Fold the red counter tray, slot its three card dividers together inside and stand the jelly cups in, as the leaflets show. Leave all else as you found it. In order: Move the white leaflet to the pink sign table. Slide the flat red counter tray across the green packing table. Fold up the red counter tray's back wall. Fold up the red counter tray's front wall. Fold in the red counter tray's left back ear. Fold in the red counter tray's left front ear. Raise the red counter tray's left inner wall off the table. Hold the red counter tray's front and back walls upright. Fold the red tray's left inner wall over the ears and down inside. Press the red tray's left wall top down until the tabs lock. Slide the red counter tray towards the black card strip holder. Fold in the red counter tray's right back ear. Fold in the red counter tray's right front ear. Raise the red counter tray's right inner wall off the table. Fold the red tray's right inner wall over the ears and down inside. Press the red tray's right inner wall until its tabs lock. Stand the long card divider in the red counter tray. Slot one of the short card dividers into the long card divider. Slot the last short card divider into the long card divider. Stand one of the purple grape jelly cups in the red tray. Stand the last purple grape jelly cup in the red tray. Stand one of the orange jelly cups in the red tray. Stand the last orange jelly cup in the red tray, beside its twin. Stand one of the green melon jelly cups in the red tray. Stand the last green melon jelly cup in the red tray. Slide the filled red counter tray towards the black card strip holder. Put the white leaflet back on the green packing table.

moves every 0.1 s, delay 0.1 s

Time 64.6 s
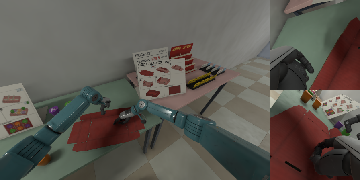C540 R479649337481598499402481499000t533578594i528611621m505540564e562587295 L451627347497599483482483403026t516483606i516426608m506456574e407592273

L513508460509510497500i500498500e477515466
L515514455509511496500
Ri495464505 L516516454509511496500
L516516454509511496500
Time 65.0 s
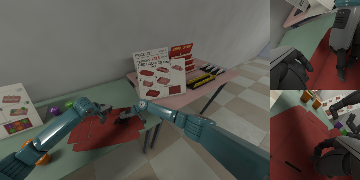C540 R479648337481598499402481499000t533578594i528611621m505540564e562587295 L457629330500600497468497405027t516483606i516424608m506456574e397598257

L516516454510511496500
L516516455510511496500
L515516456509511496500
L512520466507509497500
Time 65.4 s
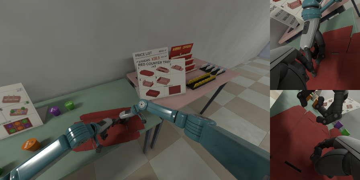C540 R479648337481598499402481499000t533578594i528611621m505540564e562587295 L464635311507599512454513412027t516483606i516424608m506456574e391601238

L507526480504505498500
L502524493
L500513499
hold
